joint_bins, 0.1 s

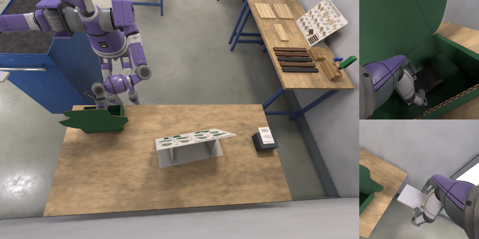R joints 127 75 -64 105 84 -93 37, 473 -360 423, 1 9 -100, 99 -13 0, 30, tips 17 18 107, 15 81 111, 6 45 63, -11 43 55. L joints 70 17 -69 96 14 -84 68, 521 -13 30, 0 0 -100, -100 -1 0, 32, tips 16 -15 109, 15 -79 110, 6 -45 63, -10 -43 56. Torso joints 445. Base. Camera 1049 346 1039, -43 12 -89, 12 99 8

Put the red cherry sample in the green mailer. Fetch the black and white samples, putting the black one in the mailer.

128 128 128 128 128 128 128 42 128 128 128 128 128 128 128 128 128 128 128 128 128 128 128 128 128 128 128 45 128 128 128 128 128 128 128 128 128 128 128 128 128 128 128 128
